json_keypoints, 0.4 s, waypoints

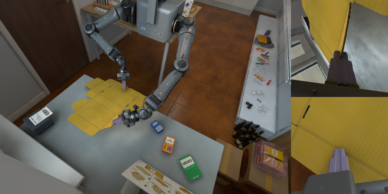R 461 -10 779, 53 41 -74, 62 -78 1, 0. L 776 145 867, 47 -74 -49, 16 61 -77, 2. Base. Camera 1094 488 1705, -55 -27 -79, -50 86 6
{"right": {"points": [397.3, -59.9, 868.3, 454.3, -2.3, 779.3, 466.8, -17.9, 779.4]}, "left": {"points": [719.5, 232.9, 925.3, 777.8, 151.2, 858.7, 774.3, 137.9, 875.5]}, "base": [0.0, 0.0, 0.000]}

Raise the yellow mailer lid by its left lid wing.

{"right": {"points": [391.9, -48.1, 893.1, 454.6, 11.8, 806.5, 477.7, -32.5, 807.0]}, "left": {"points": [719.8, 233.2, 925.9, 778.2, 151.5, 859.4, 774.7, 138.7, 875.3]}}
